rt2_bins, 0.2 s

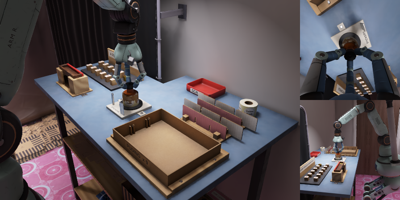R 423 173 96, -1 1 -100, -55 83 1, 25, tips 0 -20 145, 18 10 145, -18 11 145. Base. Camera -21 -557 481, 52 71 -47, 80 -60 -3

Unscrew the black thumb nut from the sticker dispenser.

0 128 128 128 127 127 211 236 128 128 128 128 128 128 128 128 128 128 128 128
